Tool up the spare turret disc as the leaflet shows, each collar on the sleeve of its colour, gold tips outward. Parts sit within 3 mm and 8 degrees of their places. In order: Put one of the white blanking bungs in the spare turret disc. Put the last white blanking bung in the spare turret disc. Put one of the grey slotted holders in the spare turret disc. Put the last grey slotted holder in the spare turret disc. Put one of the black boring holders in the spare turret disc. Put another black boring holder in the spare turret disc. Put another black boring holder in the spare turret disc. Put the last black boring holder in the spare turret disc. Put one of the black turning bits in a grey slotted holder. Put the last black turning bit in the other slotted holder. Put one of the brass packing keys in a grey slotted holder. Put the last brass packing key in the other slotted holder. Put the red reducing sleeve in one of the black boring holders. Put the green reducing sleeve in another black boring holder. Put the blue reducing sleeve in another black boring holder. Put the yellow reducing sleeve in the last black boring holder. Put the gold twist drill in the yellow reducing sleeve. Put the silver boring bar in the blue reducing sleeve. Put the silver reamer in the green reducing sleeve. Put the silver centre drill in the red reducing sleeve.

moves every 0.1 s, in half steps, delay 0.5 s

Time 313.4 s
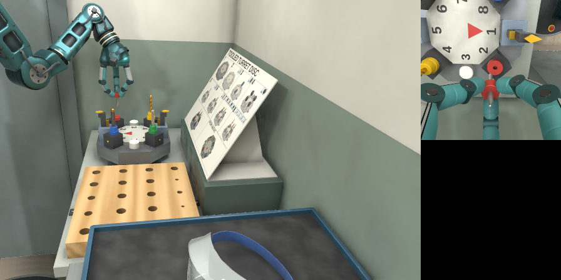C525 R426582518500600499404501529015t500483652i513508652m487508652e379558476

Ri485489491m514490492
R500504500i485489491m514490492
R500510500i485489490m514490491
R500512500i485489490m514490491
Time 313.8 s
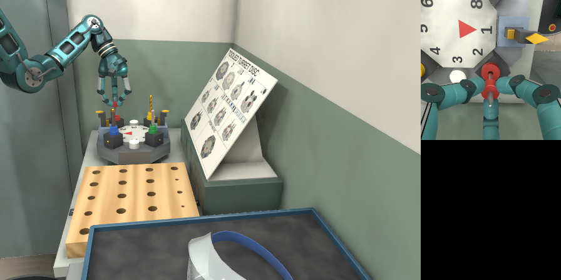C525 R423591519500600499404500529015t500483652i513508652m487508652e376559473

R500510500i485489490m514490491
R500510500i485489491m513490492
R500510500i485489491m513490492
R500510500i485489491m513490492
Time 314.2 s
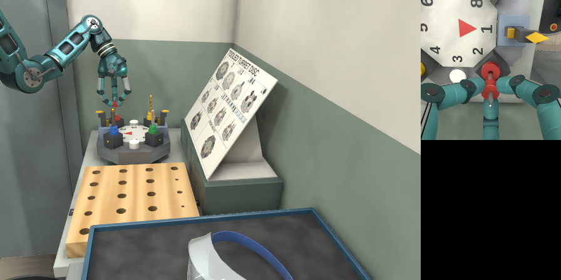C525 R423591520501600499404501529015t500483652i514508652m487508652e376559473

R502510499i485489491m513490492
R500510500i485489491m513490492
R500512500i485489490m513490492
R500512500i485489490m513490492
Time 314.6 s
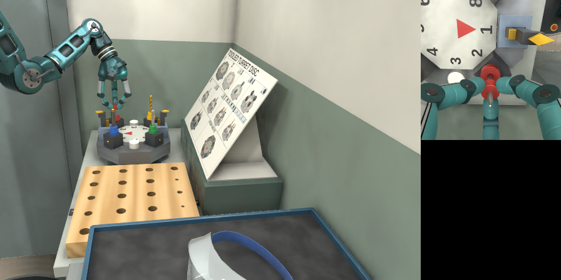C525 R423593520500600499404501529015t500483652i513508652m487508652e375560472

R500510500i485489491m513490492
R500510500i485489491m513490492
R500510500i485489491m513490492
R500512500i485489491m513490492
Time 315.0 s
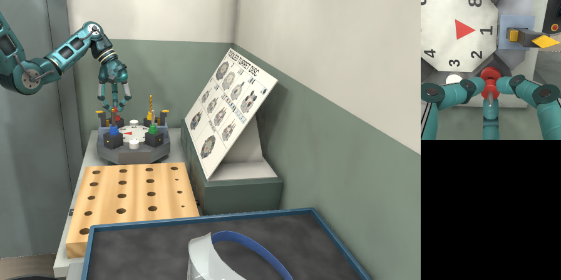C525 R423596520500600499404501529015t500483652i514508652m487508652e375560471

R500510500i485489491m513490492
R499506498i485489490m513490492
Ri485489490m513490492
R500500500i485489491m513490492
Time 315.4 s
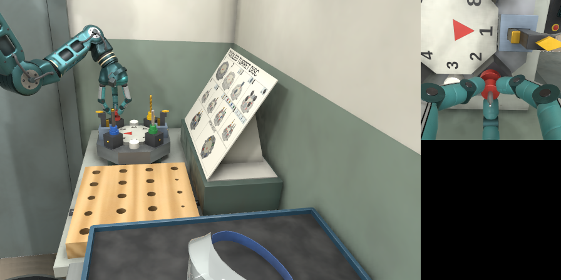C525 R423599520500600499404501529015t500483652i514508652m487508652e375560471

Ri486489491m513490492
Rt500509495i489491493m510492494
Rt500503499i496497498m503497498
R500500500500498500500t500499500i501500500m499500500
Rt500499500m499501500
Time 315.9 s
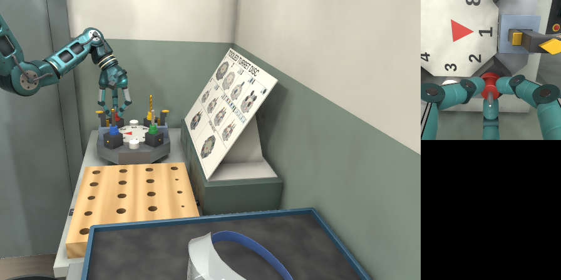C525 R423600520501600499404501529015t500483652i513508652m487508652e374561470

R500496500t500498500i501501500m499501500
R500472500t500498500i502501500m498501500
R500440500t500494500i506503500m494503500
R503408500503500500500t500489500i511506500m490506500
R508390501504498499500t500484500i514508500m486508500
R522384503507494492500t500486500i513508500m486508500
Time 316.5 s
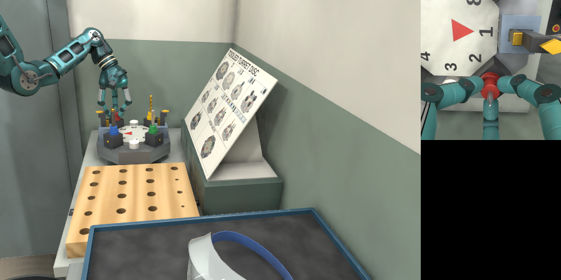C525 R423600520500600499404501528019t500481652i515509653m485509652e374561470

R538384504511490484500
R549388489513492480500
R555398467513496478500
R552428432513506480500
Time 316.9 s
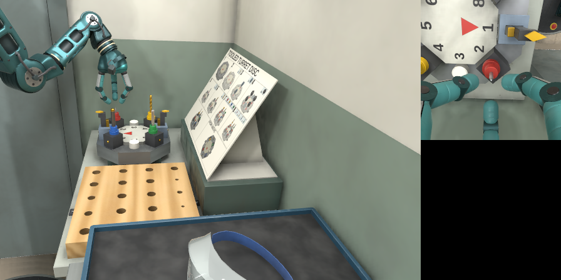C525 R424585520501600501404501528035t500473652i522513653m479512652e376559473

R546458401513514483500
R538482383510518483500
R530496383504518482500
R521508407501514484500
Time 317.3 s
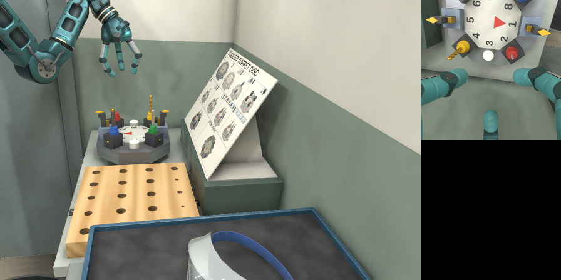C525 R432560518513599510403510523059t500462652i533519653m467519652e383554480

R513516440499508486500
R507512472
hold
hold
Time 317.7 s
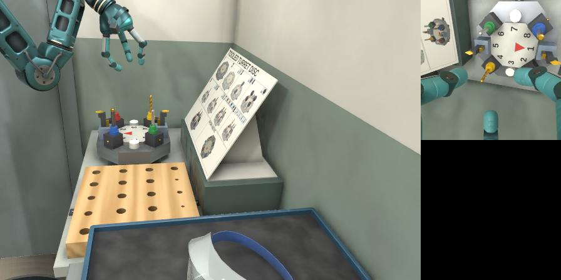C525 R442552497527595516408521534060t500462652i533519653m467519652e386557472

hold
hold
hold
hold
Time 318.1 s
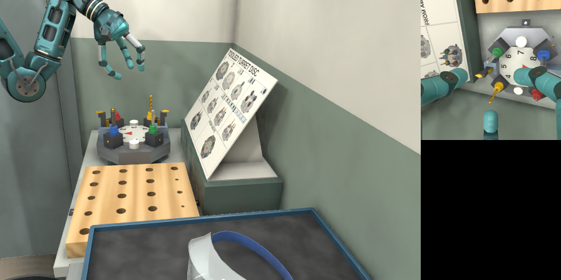C525 R444554485536592514412528538060t500462652i533519653m467519652e381561462

R500500500
hold
hold
hold
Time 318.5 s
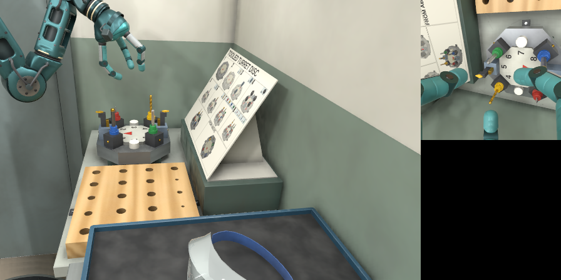C525 R445554485536592514412528538060t500462652i533519653m467519652e381561462

hold
hold
hold
hold
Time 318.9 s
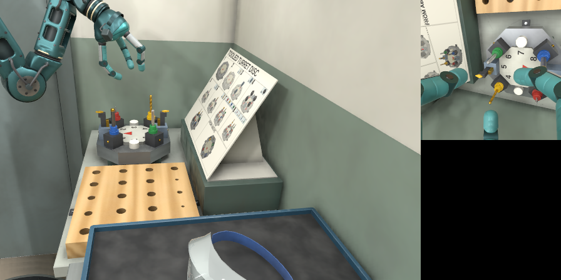C525 R445554485536592514412528538060t500462652i533519653m467519652e381561462

hold
hold
hold
hold
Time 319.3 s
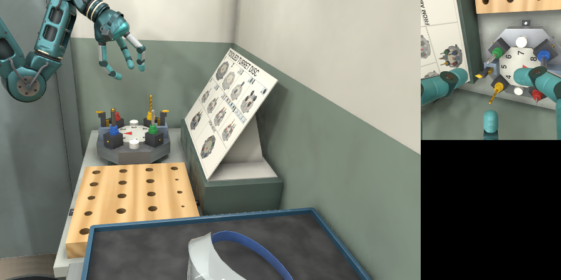C525 R445554485536592514412528538060t500462652i533519653m467519652e381561462

done
